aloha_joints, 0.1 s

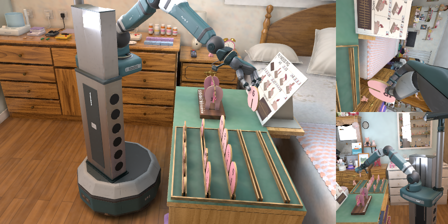R joints 84 43 80 -4 -64, 114 -767 265, -48 -63 -61, 78 -62 2, 1, tips 15 39 124, 21 55 125, 4 55 125. Torso joints 591. Base. Camera -875 -1188 706, 66 57 -49, 67 -74 3
[1.470, 0.742, 1.394, -0.073, -1.117, 0.01, 0.015, 0.039, 0.124, 0.021, 0.055, 0.125, 0.004, 0.055, 0.125, 0.591, 0.000, 0.000, 0.000]

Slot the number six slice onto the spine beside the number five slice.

[1.472, 0.741, 1.394, -0.074, -1.117, 0.00, 0.016, 0.054, 0.118, 0.020, 0.045, 0.121, 0.004, 0.051, 0.123, 0.591, -0.015, 0.000, 0.041]
